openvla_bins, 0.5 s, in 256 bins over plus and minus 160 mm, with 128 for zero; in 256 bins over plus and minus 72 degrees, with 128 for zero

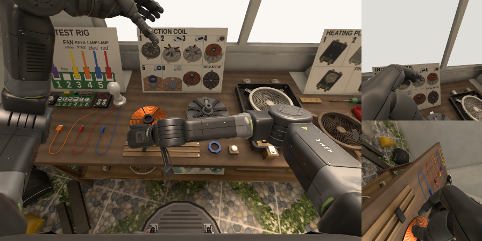R -139 76 579, -6 10 99, -99 10 -7, 9, tips 15 30 125, 15 64 126, 6 43 74, -10 40 66, -21 39 60. L -60 -233 373, 73 33 60, -1 88 -47, 96, tips 15 12 123, 21 -106 124, 4 -106 125, -13 -107 122, -28 -104 102. Base. Head 0 52. Camera 585, 0 -59 -81

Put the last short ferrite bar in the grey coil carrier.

125 137 138 128 135 137 23 128 128 128 128 128 128 128 128 128 128 128 128 128 128 128 128 128 128 128 128 128 255 128 128 128 128 128 128 128 128 128 128 128 128 128 128 128 128 128 128 128 128
